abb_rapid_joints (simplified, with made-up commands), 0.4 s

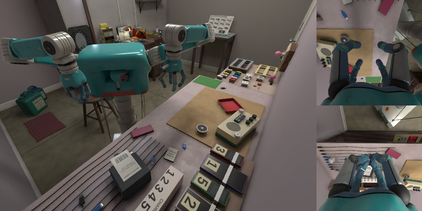R joints 117 39 -79 76 116 -98 -26, 479 -73 264, 0 0 -100, 0 100 0, 5, tips 0 -9 123, 9 0 123, 0 9 123, -9 0 123. L joints 118 82 -87 106 -61 98 -41, 413 311 264, 0 0 -100, 0 -100 0, 54, tips 0 34 123, 33 0 123, 0 -33 123, -33 0 123. Torso joints 339. Base. Camera 1000 190 598, -79 7 -60, 11 99 -2
T_ROB_R: MoveAbsJ [117.1,38.8,-78.8,76.3,115.9,-98.2,-26.0], v10, fine, tool0;
T_ROB_R: g_MoveTo 5.2;
T_ROB_R: Set_thumb [0.0,-9.3,123.4];
T_ROB_R: Set_index [9.2,0.0,122.8];
T_ROB_R: Set_middle [0.0,9.3,122.8];
T_ROB_R: Set_ring [-9.2,0.0,122.8];
T_ROB_L: MoveAbsJ [117.8,81.7,-87.0,105.9,-60.6,97.8,-40.9], v10, fine, tool0;
T_ROB_L: g_MoveTo 53.8;
T_ROB_L: Set_thumb [0.0,33.7,123.1];
T_ROB_L: Set_index [33.5,0.0,123.3];
T_ROB_L: Set_middle [0.0,-33.5,123.3];
T_ROB_L: Set_ring [-33.5,0.0,123.3];
Set_torso [339.4];
Set_base [0.0,0.0,0.0];

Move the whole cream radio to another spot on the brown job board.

T_ROB_R: g_MoveTo 4.5;
T_ROB_R: Set_thumb [0.0,-9.3,123.1];
T_ROB_R: Set_index [9.1,0.0,122.6];
T_ROB_R: Set_middle [0.0,9.2,122.7];
T_ROB_R: Set_ring [-9.1,0.0,122.6];
T_ROB_L: MoveAbsJ [115.6,83.9,-87.2,104.9,-62.4,97.7,-45.7], v80, fine, tool0;
T_ROB_L: g_MoveTo 54.5;
T_ROB_L: Set_thumb [0.0,33.8,123.3];
T_ROB_L: Set_index [33.3,0.0,123.4];
T_ROB_L: Set_middle [0.0,-33.3,123.4];
T_ROB_L: Set_ring [-33.3,0.0,123.4];
